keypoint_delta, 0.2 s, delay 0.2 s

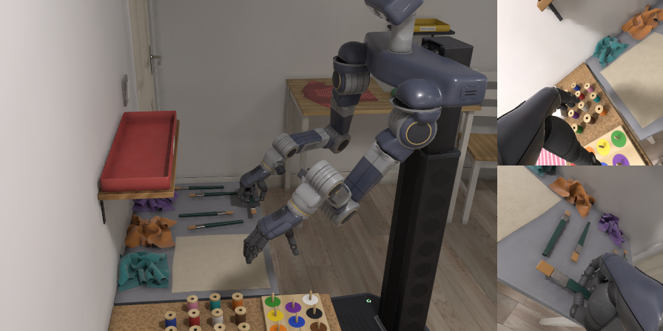R 13 918 1559, 0 100 0, -100 0 -8, 4, tips 18 33 106, 19 59 108, 6 45 64, -10 41 58, -22 41 52. L 61 760 1052, 0 100 0, 100 0 9, 96, tips 15 12 123, 21 -106 124, 4 -106 125, -13 -107 122, -28 -104 102. Base. Camera 942, 0 44 90, 100 0 0

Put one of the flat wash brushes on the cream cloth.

R500496500496500500504500501t500503498i501496498m500500500r500500500l501499500 L500500500
